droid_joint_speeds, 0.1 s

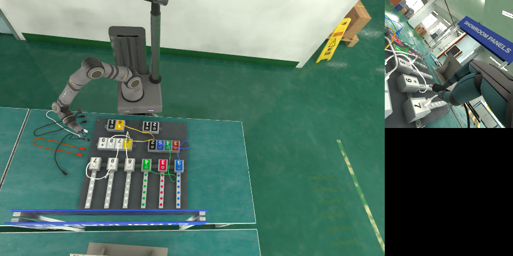R joints 61 38 -6 101 -106 -83 38, 391 -267 167, 49 27 -83, 68 48 56, 3, tips 13 27 104, 13 48 106, 6 38 52. Torso joints 584. Base. Camera 966 85 1366, -44 20 -88, 14 98 15

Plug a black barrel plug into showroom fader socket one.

[-0.03, -0.16, 0.00, 0.21, -0.27, -0.08, -0.64, 1.00, 0.000, 0.000, 0.000, 0.000, 0.000, 0.000, 0.000, 0.000, 0.000, 0.000, 0.000, 0.000, 0.00]
